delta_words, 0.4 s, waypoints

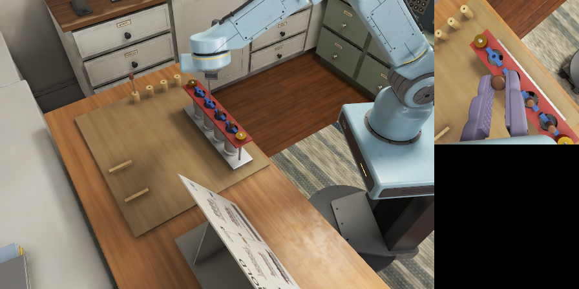R -27 586 768, -2 76 65, 100 0 4, 14. Camera 1703, -1 76 65, 100 2 0

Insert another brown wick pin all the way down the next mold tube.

R left 1 down 50 away 1 tipleft 1 close 6
